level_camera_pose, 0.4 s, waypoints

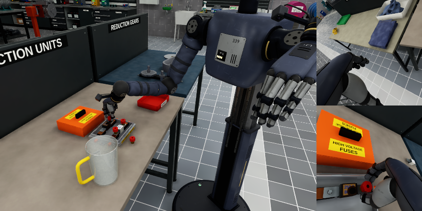R -239 597 963, -2 100 -1, -62 0 78, 31, tips 15 24 125, 24 70 125, 7 70 125, -10 40 66, -22 39 60. L 244 212 391, 0 100 0, 82 0 58, 96, tips 15 12 123, 21 -106 124, 4 -106 125, -13 -107 122, -28 -104 102. Base. Camera 659, 1 48 88, 100 -2 0
R440649491498600499438500578031t500500500i500500500m500500500r500500500l500500500 L561553348500600500582500558096t500500500i500500500m500500500r500500500l500500500 B500500500

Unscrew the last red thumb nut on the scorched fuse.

R441649490500600500451500587021t500502500i500491500m499491500r500500499
